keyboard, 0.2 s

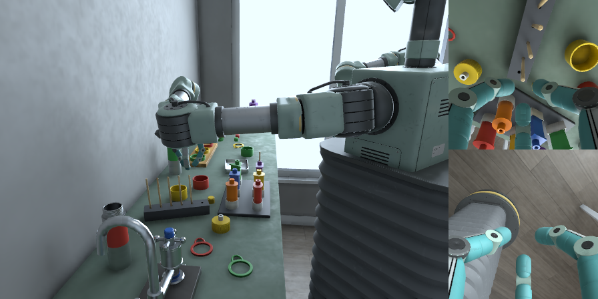R 465 336 1212, 0 100 -1, 99 0 17, 31, tips 0 -24 147, 20 12 146, -20 12 146. L -124 361 964, 0 100 0, -84 0 54, 24, tips 0 20 147, 17 -10 147, -17 -10 146. Base. Camera 546, -1 31 95, 100 2 0

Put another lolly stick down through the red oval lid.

R> x1 L> f13 s1 q1 l1 x6 thumb 0 -4 -1 index -5 3 -2 middle 3 2 -1
